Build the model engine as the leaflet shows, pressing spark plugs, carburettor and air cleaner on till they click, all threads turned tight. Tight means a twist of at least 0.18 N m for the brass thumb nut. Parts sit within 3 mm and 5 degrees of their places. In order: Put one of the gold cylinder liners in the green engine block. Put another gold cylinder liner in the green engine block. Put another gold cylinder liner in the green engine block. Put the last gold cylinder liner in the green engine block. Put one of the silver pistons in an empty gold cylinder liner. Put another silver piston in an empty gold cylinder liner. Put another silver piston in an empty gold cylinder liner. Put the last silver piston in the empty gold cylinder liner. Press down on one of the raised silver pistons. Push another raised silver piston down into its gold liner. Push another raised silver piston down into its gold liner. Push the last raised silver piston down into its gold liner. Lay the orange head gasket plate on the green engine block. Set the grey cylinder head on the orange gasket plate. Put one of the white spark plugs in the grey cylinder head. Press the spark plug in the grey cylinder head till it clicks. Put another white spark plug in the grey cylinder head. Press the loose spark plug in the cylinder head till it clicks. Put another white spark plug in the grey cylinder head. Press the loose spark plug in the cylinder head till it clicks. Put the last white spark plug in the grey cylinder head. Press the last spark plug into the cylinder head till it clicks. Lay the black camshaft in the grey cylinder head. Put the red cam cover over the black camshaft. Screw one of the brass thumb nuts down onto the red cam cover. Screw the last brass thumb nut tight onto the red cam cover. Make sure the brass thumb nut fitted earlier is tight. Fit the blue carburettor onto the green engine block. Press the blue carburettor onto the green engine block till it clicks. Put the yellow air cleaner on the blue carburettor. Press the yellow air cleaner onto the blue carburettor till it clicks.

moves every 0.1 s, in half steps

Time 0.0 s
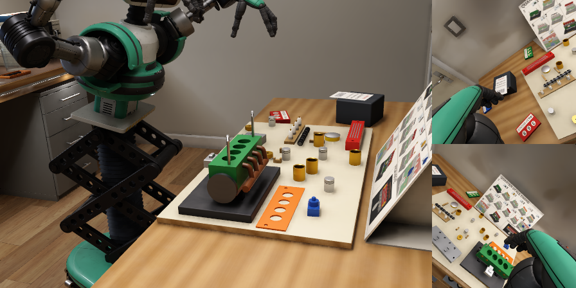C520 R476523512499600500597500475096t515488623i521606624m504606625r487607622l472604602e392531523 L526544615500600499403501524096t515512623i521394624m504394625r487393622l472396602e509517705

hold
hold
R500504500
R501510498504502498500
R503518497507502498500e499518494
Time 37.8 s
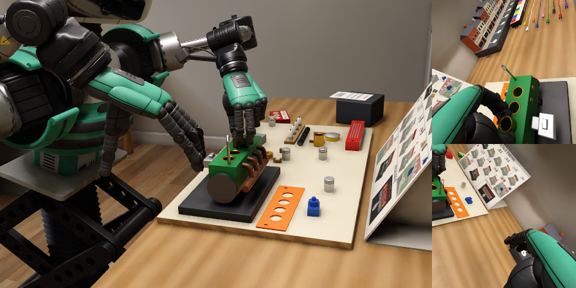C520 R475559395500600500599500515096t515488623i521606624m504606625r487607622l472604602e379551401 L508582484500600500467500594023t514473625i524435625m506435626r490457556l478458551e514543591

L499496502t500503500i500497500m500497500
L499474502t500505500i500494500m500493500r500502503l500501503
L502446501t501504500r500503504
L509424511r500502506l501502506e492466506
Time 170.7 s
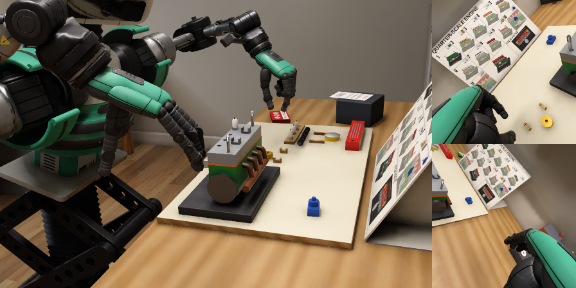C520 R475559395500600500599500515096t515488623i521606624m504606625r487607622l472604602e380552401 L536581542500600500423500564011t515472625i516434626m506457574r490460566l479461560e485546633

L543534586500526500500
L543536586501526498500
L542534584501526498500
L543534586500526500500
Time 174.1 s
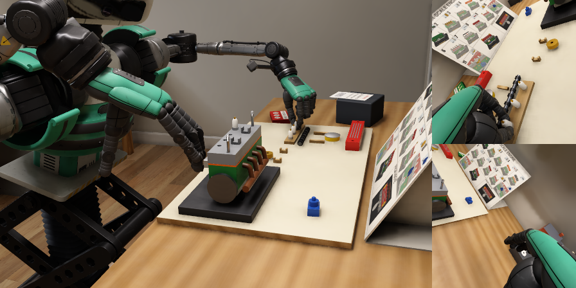C520 R475560395500600500599500515096t515488623i521606624m504606625r487607622l472604602e380552401 L553604575503600497451504587000t515464624i517443626m506457571r490460563l479461557e470557641

L500478500m500500497l501500498
L497456495m500500497r500500497l500500498
L491432482500498500500m500500497r500500497l500500498
L480424462500494500500
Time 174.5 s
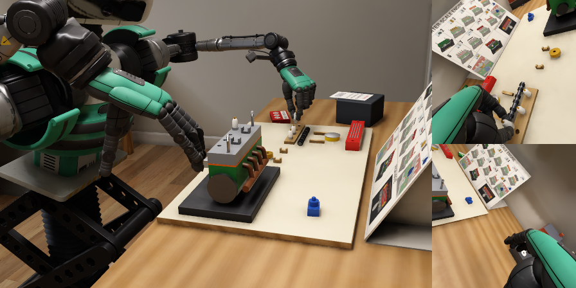C520 R475559395500600500599500515096t515488623i521606624m504606625r487607622l472604602e380552401 L552598574503600497451504587000t515464624i517443626m506456568r490460560l479461555e470556641

L466434438500492500500m500500497r500499498l500499498
L456448422499492502500
L451460412499490502500t503485495m500500497r500499498l500499498
L449468408500490500500
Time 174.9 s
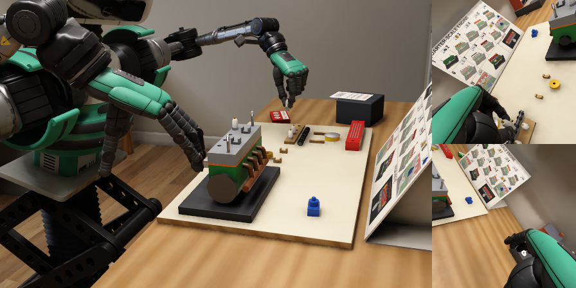C520 R475560395500600500599500515096t515488623i521606624m504606625r487607622l472604602e380552401 L543583558503600497445504583000t515464624i517443626m506456565r491459558l479459552e474554640

L449470408500490500500
L449470408499490502500m500499499r499499499l500499499
L449470408499490502500e551466467
L451470409500490500500e552456460
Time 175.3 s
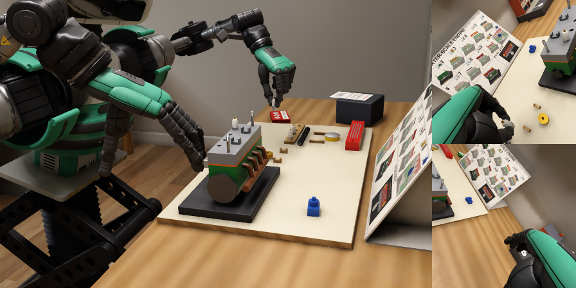C520 R475559395500600500599500515096t515488623i521606624m504606625r487607622l472604602e380551401 L532577537503600497438504579000t515464624i517443625m506456563r490459556l478458551e483548634

Re500502500 L449470411500490500500r500498500e554450451
L448472410499490502500e556446440
L451470409499490502500
L451468409500490500500
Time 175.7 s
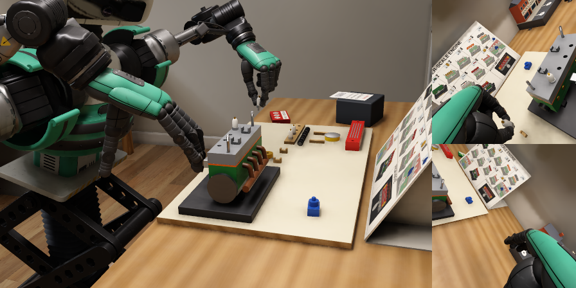C520 R475560395500600500599500515096t515488623i521606624m504606625r487607622l472604602e380552401 L521570517503600497433504574000t515464624i517443625m506455563r490457556l478458551e496536621

L451468409500490500500
L449470408497490500500e535440404
L449472408497490500500e524438400
L453490416500492500500e517450402
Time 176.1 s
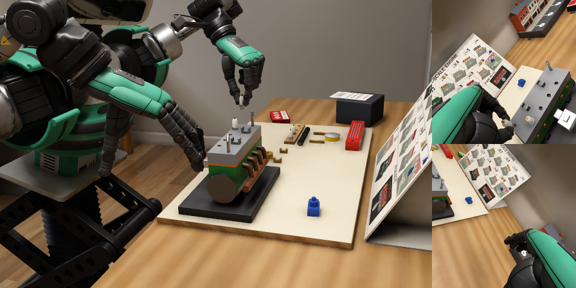C520 R475559395500600500599500515096t515488623i521606624m504606625r487607622l472604602e380552401 L511565500503600497428505569000t515464624i517443625m506455563r490457556l478458551e504523600

L459522427500492500500e515470411
L470542449500494500500e512488432
L486542476
L497530495
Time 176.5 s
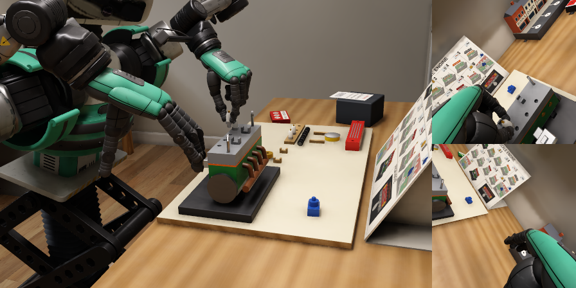C520 R475560395500600500599500515096t515488623i521606624m504606625r487607622l472604602e380552401 L503571485504600498424504565000t515464624i517443625m506455563r490457556l478458551e506519586

hold
Lt504485495
hold
hold
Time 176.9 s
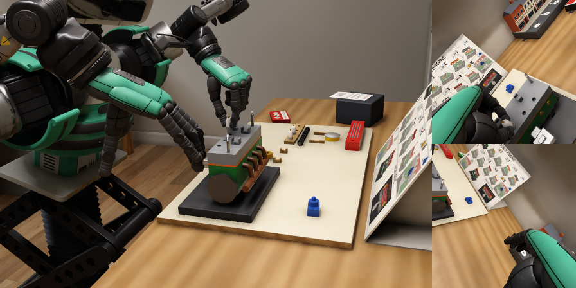C520 R475560395500600500599500515096t515488623i521606624m504606625r487607622l472604602e380552401 L503572485503600497425504565000t516464624i517443625m506455563r490457556l478458551e507520586

L499502502
L500504503
L500506503
L502508501
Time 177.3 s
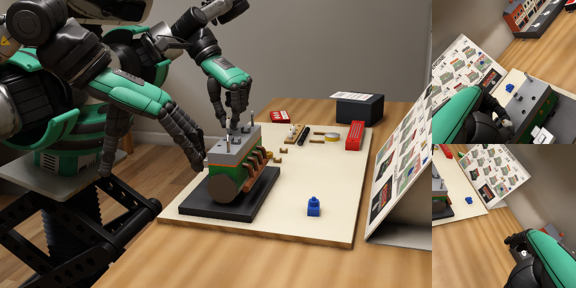C520 R475560395500600500599500515096t515488623i521606624m504606625r487607622l472604602e380552401 L503573486503600497425504566000t517464624i517443625m506455563r490457556l478458551e507520586

L502510501
L500510500
hold
hold
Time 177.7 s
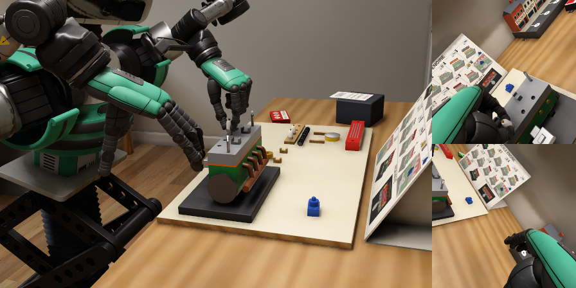C520 R475559395500600500599500515096t515488623i521606624m504606625r487607622l472604602e380552401 L503574485504600497425505565000t517464624i517443625m506455563r490457556l478458551e507521586

L499504502
L499500502
L499496502
L499494502
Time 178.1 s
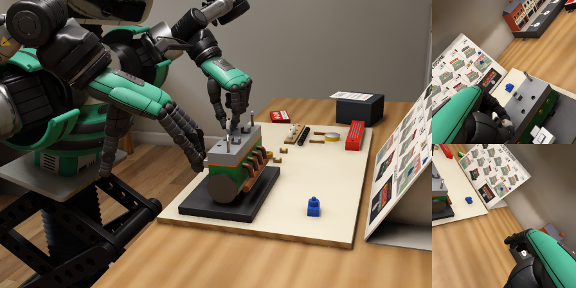C520 R475560395500600500599500515096t515488623i521606624m504606625r487607622l472604602e380552401 L503574486503600497425504566000t517464624i517443625m506455563r490457556l478458551e507521586

hold
hold
L500498500
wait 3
L500500500
hold
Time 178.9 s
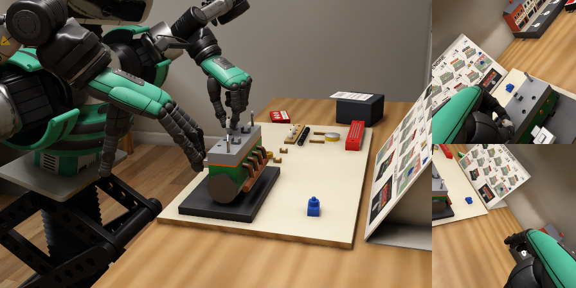C520 R475560395500600500599500515096t515488623i521606624m504606625r487607622l472604602e380552401 L503573486504600497425504566000t517464624i517443625m506455563r490457556l478458551e507520586

L503500500
hold
L502504501
L502508501
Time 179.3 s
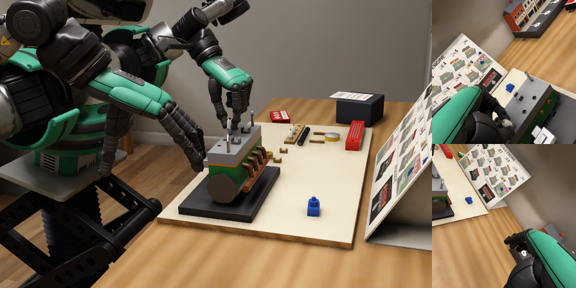C520 R475560395500600500599500515096t515488623i521606624m504606625r487607622l472604602e380552401 L504574486504600497425504566000t517464624i517443625m506455563r490457556l478458551e507521586

L500508500
L498508499
hold
L499502502
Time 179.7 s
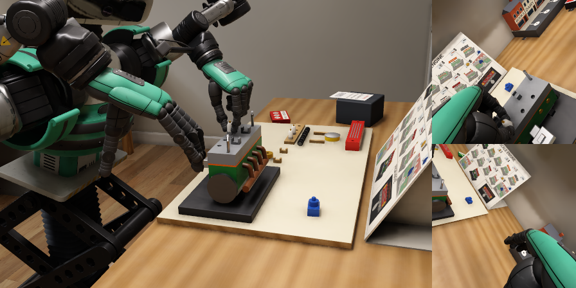C520 R475560395500600500599500515096t515488623i521606624m504606625r487607622l472604602e380552401 L504575486503600497425504566000t517464624i517443625m506455563r490457556l478458551e508521586

Lt501485495
hold
Lt501489496i501511496
Lt501496499i500504499
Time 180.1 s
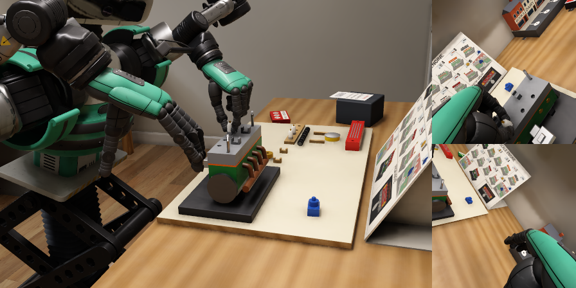C520 R475560395500600500599500515096t515488623i521606624m504606625r487607622l472604602e380552401 L504575486503600497425504566000t516464624i517443625m506455563r490457556l478458551e508521586

Lt501501500i500499500
Li500499500
Lt500502500i500498500
Lt500502500i500498500
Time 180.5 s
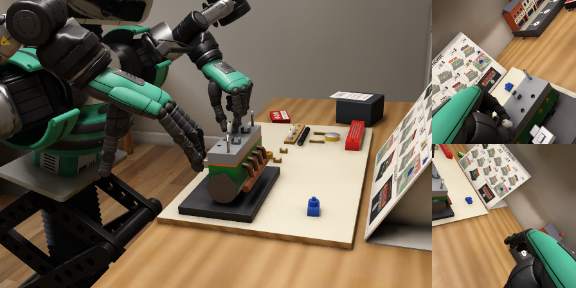C520 R475560395500600500599500515096t515488623i521606624m504606625r487607622l472604602e380552401 L504575486503600497425504566003t517466625i517440626m506455563r490457556l478458551e508521586

L500498500t500506500i500494500m500500502r500501501l500501501
L500492500t499505500i499495500m500502504r500500503
L500484500m500501507r500502506l501502505
L500474500t499501500m500500504r500501504l501501504e493488502
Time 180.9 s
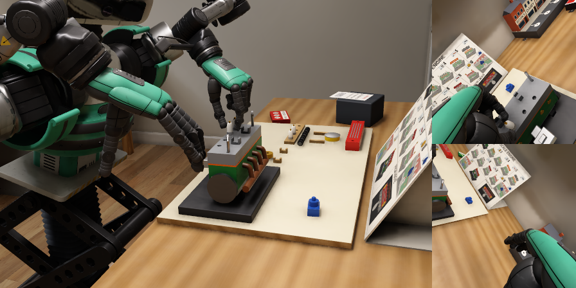C520 R475560395500600500599500515096t515488623i521606624m504606625r487607622l472604602e380552401 L504573486504600497425504566010t516471625i516435626m506457568r490458560l478460554e507521586

L501470498m500500503r500503504l501502504e490482502
L511474491502500504500t499500500m500500502r500502503l501502503e496492492
L518484481505500507500m500500502r500501503e503498481
L516498484m500500502r500500502l500500502
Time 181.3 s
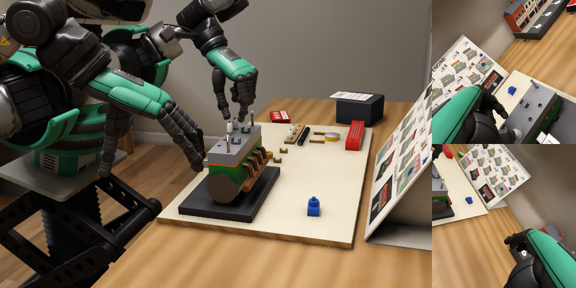C520 R475560395500600500599500515096t515488623i521606624m504606625r487607622l472604602e380552401 L506568484501600499424501566011t515472625i516435626m506457570r490461564l479462557e507519584

L511506491502500501500m500500502r500500502
Lm500500502r500500502
L500502500m500500502l500499501
Lm500500502
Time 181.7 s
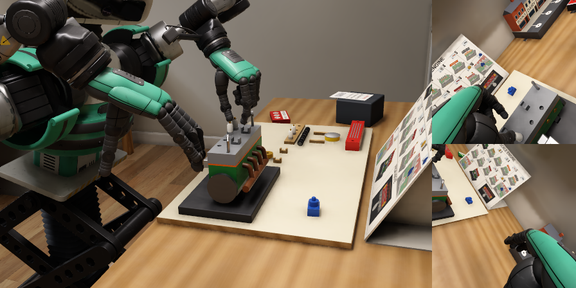C520 R475559395500600500599500515096t515488623i521606624m504606625r487607622l472604602e380552401 L507569483500600500424500566010t515471624i516435626m506457572r490460566l479461558e507519583

hold
Ll500500501
L500506500
L500512500t500501500
L500518500
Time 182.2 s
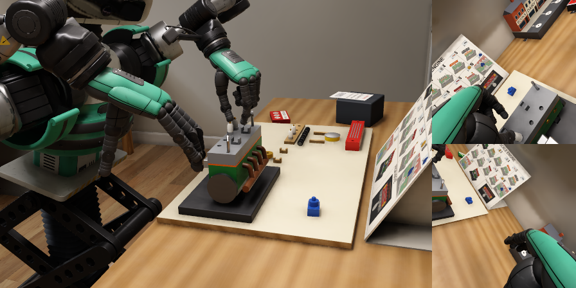C520 R475559395500600500599500515096t515488623i521606624m504606625r487607622l472604602e380552401 L507569482500600499424501566010t515471624i516435626m506457574r490460566l479461560e507519583

L500522500
L502528501
L502532501t501504501
L502534501t501506502
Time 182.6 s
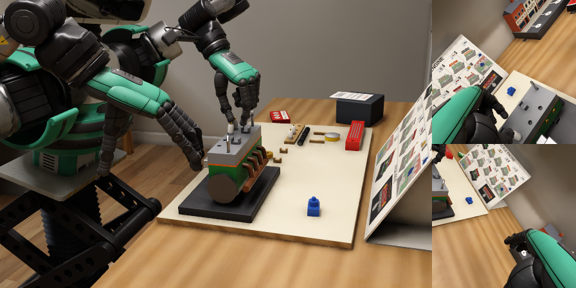C520 R475559395500600500599500515096t515488623i521606624m504606625r487607622l472604602e380551401 L507570482500600499425501566007t514468623i516435626m506457574r490460566l479461560e507520583

L503536503
Lt502508503
L504538501t502509504
Lt502510504
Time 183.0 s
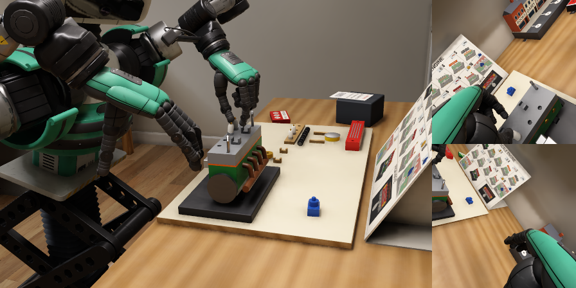C520 R475559396500600500599500515096t515488623i521606624m504606625r487607622l472604602e380552401 L507570482500600499425501566006t514467623i516435626m506457574r490460566l479461560e508520583

Lt503511504
Lt503512504
Lt503513504
Lt504514504
Lt504514503
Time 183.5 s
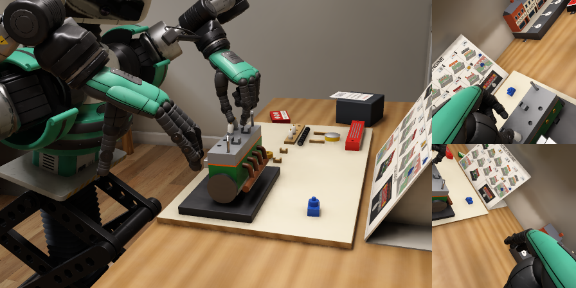C520 R475559396500600500599500515096t515488623i521606624m504606625r487607622l472604602e380552401 L507570482500600499424501566007t514468624i516435626m506457574r490460566l479461560e508520583

Lt504515503
Lt504515502
hold
L504502498500500500500t504513502
